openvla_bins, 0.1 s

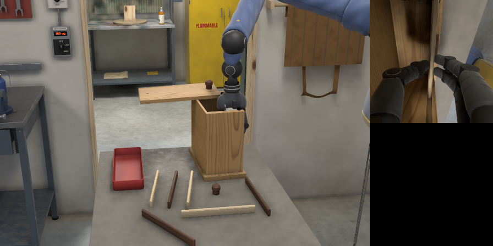R 178 49 1830, 2 94 33, 98 -8 16, 6, tips 0 -15 177, 15 14 179, -15 14 179. Base. Camera 797, -1 -94 -34

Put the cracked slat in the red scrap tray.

128 128 128 128 128 128 0 128 129 127 128 127 127 128 127 127 128 128 128
